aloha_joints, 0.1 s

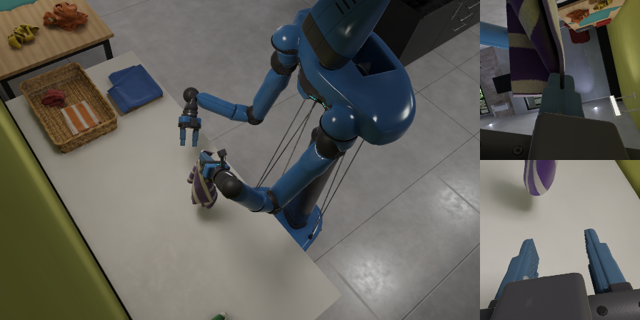R joints 23 7 106 60 -105 -105, 500 -194 1042, 29 79 -54, 88 0 47, 52. L joints 6 26 122 74 -106 120, 505 51 1285, 17 -91 -37, 91 0 42, 3. Torso joints 762. Base. Camera 759 866 2554, -25 -50 -83, -94 34 8
[0.100, 0.456, 2.137, 1.293, -1.851, 2.096, 0.03, 0.409, 0.124, 1.857, 1.050, -1.832, -1.837, 0.56, 0.762, 0.000, 0.000, 0.000]

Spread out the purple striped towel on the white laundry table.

[0.101, 0.456, 2.134, 1.293, -1.849, 2.095, 0.01, 0.407, 0.124, 1.858, 1.050, -1.831, -1.836, 0.56, 0.762, 0.019, -0.054, 0.102]
